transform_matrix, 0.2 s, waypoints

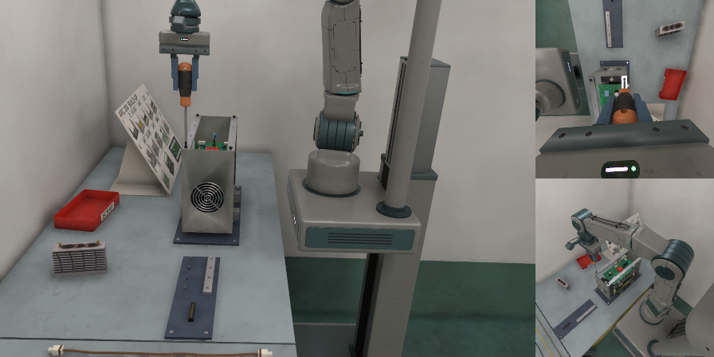R 453 110 403, 0 0 -100, 100 6 0, 31. Base. Camera 320 1250 639, -6 -92 -38, -100 4 6
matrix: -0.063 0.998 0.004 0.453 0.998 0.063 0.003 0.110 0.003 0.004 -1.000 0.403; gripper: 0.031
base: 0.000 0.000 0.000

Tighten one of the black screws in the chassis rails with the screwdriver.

matrix: 0.240 0.971 0.005 0.454 0.971 -0.240 0.002 0.109 0.003 0.004 -1.000 0.401; gripper: 0.022
